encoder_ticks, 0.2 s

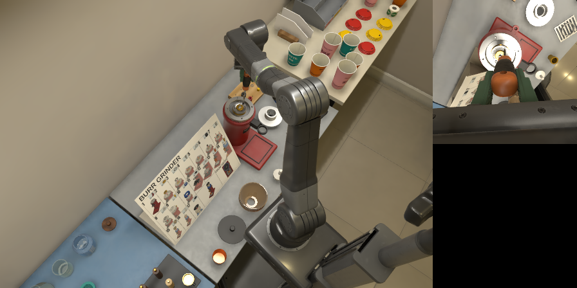R joints 19 32 68 -1 80 25, 541 -236 429, 0 -1 -100, -69 -72 1, 31. Torso joints 532. Base. Camera 37 448 1450, 32 -35 -88, -69 -73 3
2263,2410,2824,2042,2957,2333,31,532,0,0,2048

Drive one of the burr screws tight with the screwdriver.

2265,2409,2828,2045,2951,2535,0,532,0,0,2048
